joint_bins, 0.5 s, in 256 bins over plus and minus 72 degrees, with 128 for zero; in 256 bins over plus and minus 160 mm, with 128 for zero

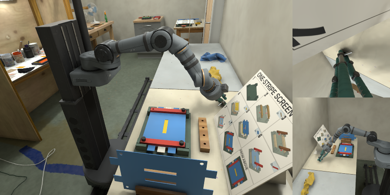R joints 29 -22 70 74 71 41 -45, 786 27 22, 48 52 -70, -48 -51 -71, 21. Torso joints 771. Base. Camera 583 -860 572, -22 83 -52, 97 22 -7

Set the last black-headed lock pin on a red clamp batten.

131 127 126 130 116 137 124 26 128 128 128 128
